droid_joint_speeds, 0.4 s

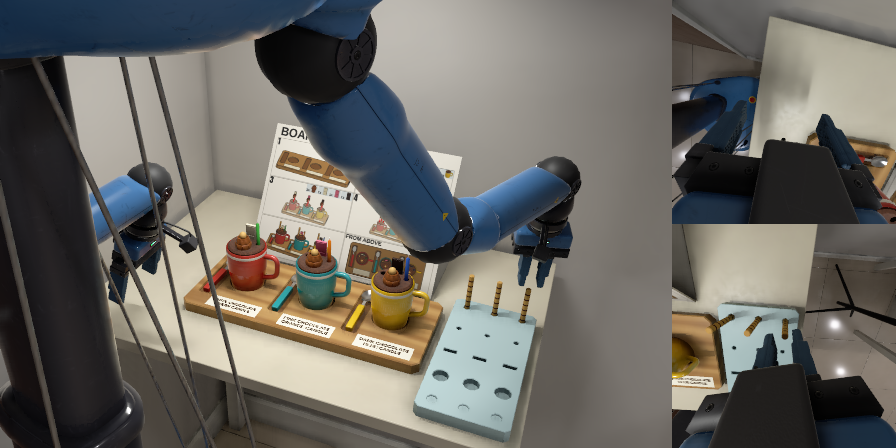R joints 12 32 60 5 -85 -40, 635 -317 128, 13 6 -99, 46 -89 0, 23. L joints 6 -33 124 -16 -94 97, 216 294 102, -7 27 -96, 97 24 0, 94. Torso joints 845. Base. Camera -432 -582 843, 72 47 -51, 56 -83 3

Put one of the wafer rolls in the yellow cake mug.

[0.00, 0.01, -0.08, 0.00, 0.08, -0.01, 0.76, 0.01, 0.00, 0.00, 0.00, 0.00, -0.01, 0.00, 0.000, 0.000, 0.000, 0.000]
